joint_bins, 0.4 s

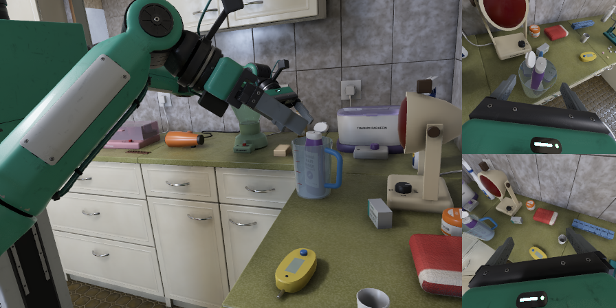R joints 57 21 -43 107 -139 80 22, 682 -26 301, 65 45 -61, 58 -82 1, 110. L joints 7 76 -9 112 -92 43 -14, 589 421 194, 65 -43 -62, -54 -84 1, 93. Torso joints 663. Camera 823 -497 395, -42 86 -28, 91 41 -10

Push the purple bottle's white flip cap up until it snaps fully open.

129 128 128 128 128 128 128 255 113 202 101 136 210 63 92 255 127
